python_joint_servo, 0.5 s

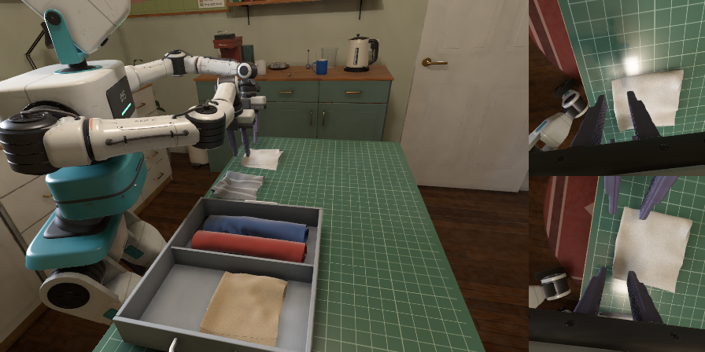R joints 83 -12 -83 67 -103 83 11, 448 182 54, 9 18 -98, 92 -38 2, 36. L joints 96 54 -100 87 105 -83 -83, 494 285 58, -7 -20 -98, 92 -40 1, 36. Torso joints 295. Base. Camera 370 -790 508, 14 86 -50, 98 -19 -5
right.servo_j([1.447, -0.215, -1.454, 1.175, -1.793, 1.455, 0.195])
right.gripper.move(0.036)
left.servo_j([1.668, 0.937, -1.738, 1.511, 1.839, -1.441, -1.440])
left.gripper.move(0.036)
torso.move(0.295)
base.move(0.000, 0.000, 0.000)

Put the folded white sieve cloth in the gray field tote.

right.servo_j([1.393, -0.227, -1.500, 1.137, -1.827, 1.395, 0.178])
left.servo_j([1.590, 0.933, -1.747, 1.508, 1.800, -1.367, -1.451])
